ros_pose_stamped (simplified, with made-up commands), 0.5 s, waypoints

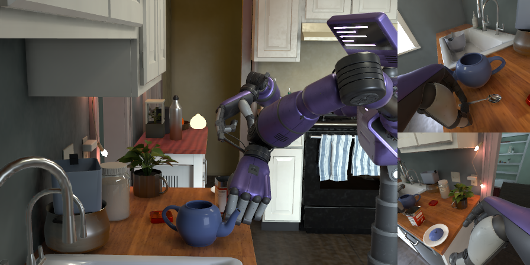R 675 7 194, -21 58 -79, 94 34 0, 62, tips 26 21 217, 26 143 220, 11 76 130, -17 70 116, -37 68 104. L 657 613 14, 34 4 -94, 11 -99 0, 0, tips 29 -68 195, 32 -92 198, 12 -76 119, -17 -71 107, -37 -70 96. Camera 495 2158 608, 16 -97 -18, -99 -16 1
right_pose: {position: {x: 0.6746, y: 0.0070, z: 0.1941}, orientation: {x: -0.543, y: -0.773, z: -0.187, w: 0.268}}
right_gripper: {position: 0.0623}
right_thumb: {thumb_x: 0.0264, thumb_y: 0.0209, thumb_z: 0.2175}
right_index: {index_x: 0.0259, index_y: 0.1428, index_z: 0.2195}
right_middle: {middle_x: 0.0110, middle_y: 0.0760, middle_z: 0.1297}
right_ring: {ring_x: -0.0174, ring_y: 0.0705, ring_z: 0.1157}
right_little: {little_x: -0.0370, little_y: 0.0683, little_z: 0.1039}
left_pose: {position: {x: 0.6569, y: 0.6130, z: 0.0140}, orientation: {x: -0.983, y: -0.055, z: -0.174, w: 0.011}}
left_gripper: {position: 0.0000}
left_thumb: {thumb_x: 0.0294, thumb_y: -0.0676, thumb_z: 0.1954}
left_index: {index_x: 0.0321, index_y: -0.0922, index_z: 0.1982}
left_middle: {middle_x: 0.0116, middle_y: -0.0758, middle_z: 0.1193}
left_ring: {ring_x: -0.0173, ring_y: -0.0711, ring_z: 0.1068}
left_little: {little_x: -0.0371, little_y: -0.0701, little_z: 0.0964}

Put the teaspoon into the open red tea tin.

right_pose: {position: {x: 0.6747, y: 0.0071, z: 0.1937}, orientation: {x: -0.541, y: -0.775, z: -0.187, w: 0.267}}
right_gripper: {position: 0.0615}
right_thumb: {thumb_x: 0.0265, thumb_y: 0.0205, thumb_z: 0.2179}
right_middle: {middle_x: 0.0103, middle_y: 0.0763, middle_z: 0.1297}
right_ring: {ring_x: -0.0174, ring_y: 0.0706, ring_z: 0.1155}
right_little: {little_x: -0.0371, little_y: 0.0690, little_z: 0.1033}
left_pose: {position: {x: 0.6566, y: 0.6127, z: 0.0316}, orientation: {x: -0.983, y: -0.054, z: -0.174, w: 0.010}}
left_thumb: {thumb_x: 0.0299, thumb_y: -0.0702, thumb_z: 0.1939}
left_index: {index_x: 0.0323, index_y: -0.0911, index_z: 0.1973}
left_middle: {middle_x: 0.0116, middle_y: -0.0768, middle_z: 0.1163}
left_ring: {ring_x: -0.0173, ring_y: -0.0731, ring_z: 0.1038}
left_little: {little_x: -0.0371, little_y: -0.0706, little_z: 0.0939}
